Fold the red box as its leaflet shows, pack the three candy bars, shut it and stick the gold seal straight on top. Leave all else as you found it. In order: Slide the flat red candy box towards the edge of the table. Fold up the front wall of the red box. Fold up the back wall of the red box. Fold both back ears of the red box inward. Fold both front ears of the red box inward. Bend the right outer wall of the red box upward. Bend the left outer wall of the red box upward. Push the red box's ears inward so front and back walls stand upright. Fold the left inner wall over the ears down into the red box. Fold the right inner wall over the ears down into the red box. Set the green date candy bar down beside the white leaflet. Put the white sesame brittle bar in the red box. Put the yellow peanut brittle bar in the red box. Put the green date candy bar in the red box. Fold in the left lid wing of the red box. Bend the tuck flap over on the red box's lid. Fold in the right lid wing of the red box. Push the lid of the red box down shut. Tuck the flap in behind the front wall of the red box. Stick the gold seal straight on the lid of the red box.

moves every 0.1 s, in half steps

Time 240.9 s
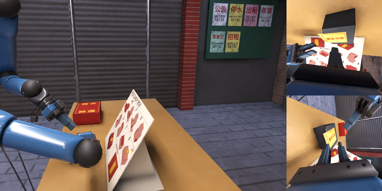C515 R442594434467534588488406532026e387542381 L426588456570571494508500600000e325544513

R493538526
R493538526
R494532523
R492526520
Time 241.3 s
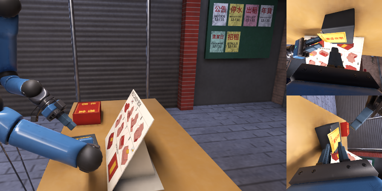C515 R440602439467534588488406532026e392539383 L426588456571571494508500600000e325544513

R493518519500498500500
R493510519
R494506516
R495502511
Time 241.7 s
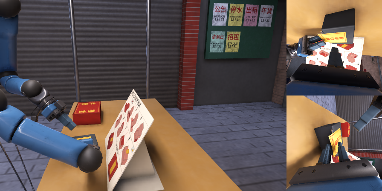C515 R439604443467534588488406532026e394538385 L426588456571571494508500600000e325544513

R497500507
hold
R500500500
R500500500500500500474
hold
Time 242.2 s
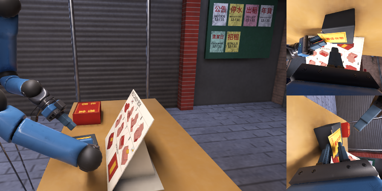C515 R439604444467534588488406532026e393538385 L426588456571571494508500600000e325544513

hold
hold
hold
hold
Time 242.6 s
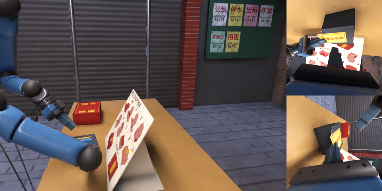C515 R439604444466534588488406532000e393538385 L426588456571571494508500600000e325544513

hold
hold
hold
hold
R499502498496502498500
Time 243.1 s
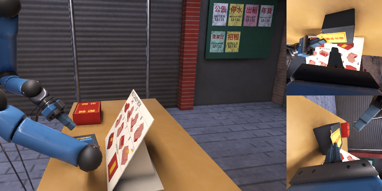C515 R439604444466534588488406531000e393538385 L425588456571571494508500600000e325544513

R499500498493502497500
R500496500491500497500
R498492501489500495500
R498484504486500493500
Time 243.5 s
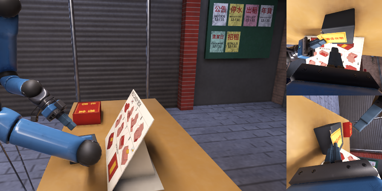C515 R439603444468540586486408538000e388541385 L426588456571571494508500600000e325544513

R497480507483500492500
R495474511480500492500
R495468513480500492500
R495462513483500492500
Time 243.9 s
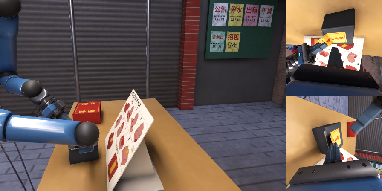C515 R438598447470555578481416551000e379545386 L426588456570571494508500600000e325544513

R495458511486500493500
R495458513489500495500
R493456514
R495452513506500501500
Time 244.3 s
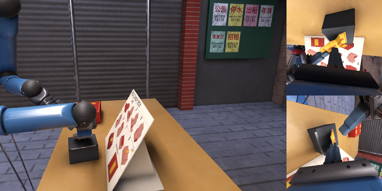C515 R436588449473562573478422558000e375547387 L426588456571571494508500600000e325544513

R496454512512500504500
R497456509517500508500
R497460507520500508500
R499468506520500508500
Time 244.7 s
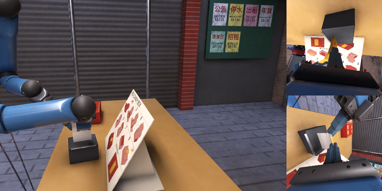C515 R436579452470552580482415549000e375547387 L426588456571571494508500600000e325544513

R499474506519500507500
R499482503515500504500
R498488501509500503500
hold
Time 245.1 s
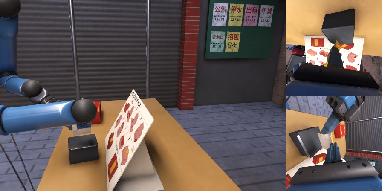C515 R435574452468542585486409539000e376547386 L426588456571571494508500600000e325544513

R500498500503500501500
hold
hold
L494496506
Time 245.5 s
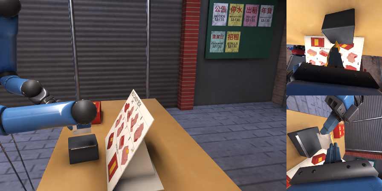C515 R436574452468541586486409538000e376547386 L426588456571571494508500600000e325544513

L487492513
L478486529
L474482544
R501500502500506500500 L476480562499498503500
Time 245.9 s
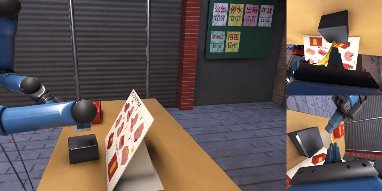C515 R436574452468541586486409538000e376547386 L421585462570571494508500600000e318540516

R504500502500516500500 L487480574498494504534
R507500503502526499500 L509484574497490507500
R509500503502532499500 L526488567495486511500
R514502503502542499500 L544488565494482516500
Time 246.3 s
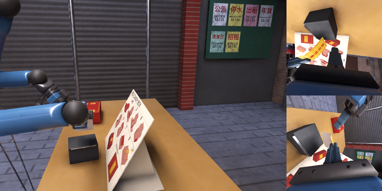C515 R437574453484540590492408539000e368549385 L422581478567574497501503600000e306538500

R519504504502554499500 L566490566493476522500
R522504504503562498500 L580488569490470528500
R523502502503564498500 L584488571488466529500
R522502500504564499500 L581488566490468528500
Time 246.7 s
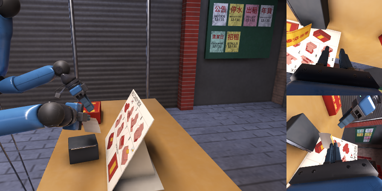C515 R442575453525539589509408538000e349552381 L439579493551586503479509597034e332549487

R521502498504566499500 L570488557492472524500
R517500496503560498500 L552490542493478519500
R511498495503546498500 L530494523496486512500
R508500494502536499500 L514496510499494506500
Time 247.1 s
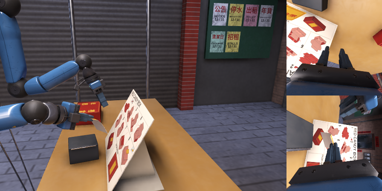C515 R446575453560536571523407528000e338551376 L451577502537593506462510592034e355552488

R507500496502532499500 L510496508499496503500
R506498498502530499500 L507498507499496503500
R506500498502528499500
R508502497502524499500
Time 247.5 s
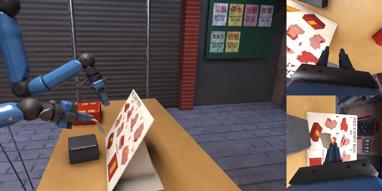C515 R447575452575535555528406522000e337551374 L452577504535593506459509591034e358552489

R507502496500524500500
R504500495500522500500
R504500495502520499500
R505500497502516499500
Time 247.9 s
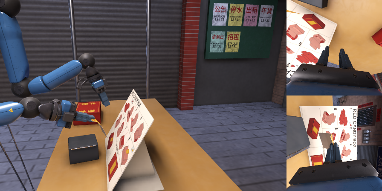C515 R448576451584534543530406516000e339551374 L452577504535593506459509591034e358552489

R502498499
hold
hold
hold
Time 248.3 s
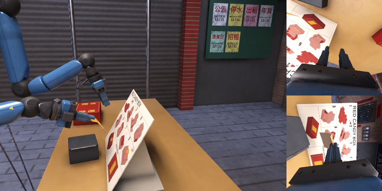C515 R448575451585534540531406515000e339551374 L452577504535593506459509591034e358552489

B499501500
B497504499
B495508497
B493511496
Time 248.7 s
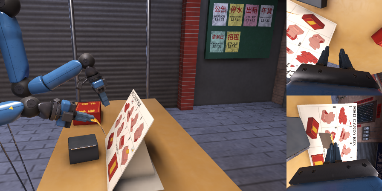C515 R447576452585534540531406515000e338551376 L452577504535593506460509591034e357552490

B490514496
B488518495
B487521494
B485523493
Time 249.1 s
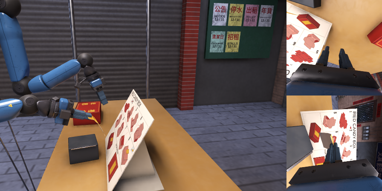C515 R443575458586534538531406514000e332551384 L448577511535593505461509592034e354552498

B483525492
B481528491
B480531490
B478533490
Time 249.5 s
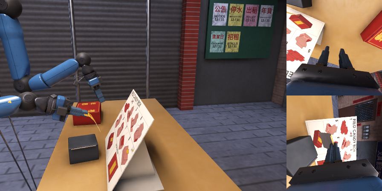C515 R436576468587534536531406513000e324551396 L443577520535593505464509593034e348552510

B477535489
B476537489
B475539488
B473540488
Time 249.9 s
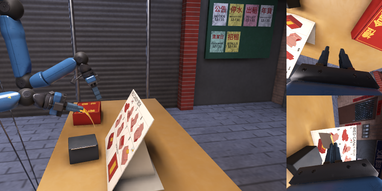C515 R428575482588534533532406512000e313551414 L436577533536593503467509594034e341552526

B473541487
B472542487
B472543487
B472543487
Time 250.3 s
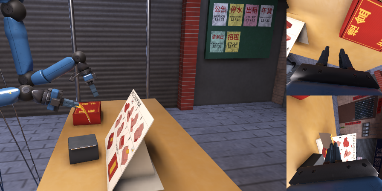C515 R418575497589534529532406511000e301551434 L429577549536593502471509595034e334552545

B472543486
B472543486
B471544487
B472543487
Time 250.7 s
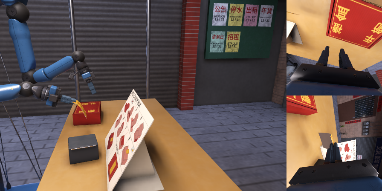C515 R410575514590534526533406510000e289551455 L422577565536593500475509596034e327552565

B473541487
B473540488
B474540488
B475538488
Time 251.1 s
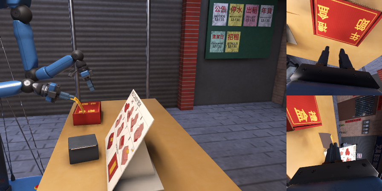C515 R402575530591534522533406509000e280551476 L417577580536593499478509597034e321552585

B476536489
B477534490
B479532490
B481530490
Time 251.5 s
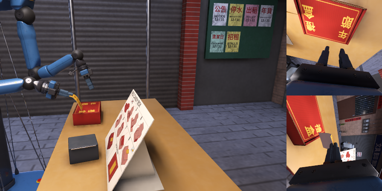C515 R396575543592534519533406508000e272551494 L412577593536593498482510598034e317552601

B482527491
B483525493
B485522494
B488519494
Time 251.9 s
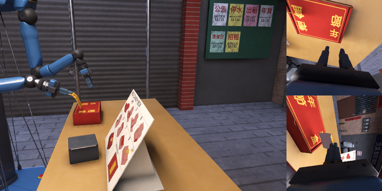C515 R392575554593534517533406507000e267551507 L409577603536593497484510598034e315552613

B490516495
B491513496
B493510497
B496506498
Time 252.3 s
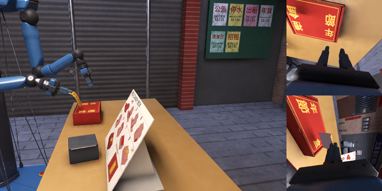C515 R390575559593534515534406506000e264551514 L408577608536593496485510598034e313552619

B498503499
hold
hold
hold
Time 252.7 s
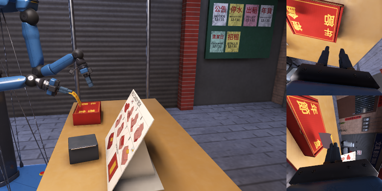C515 R390575559593534515533406506000e264551515 L408577609536593496486509599034e313552620

hold
hold
R506500506
R517500510
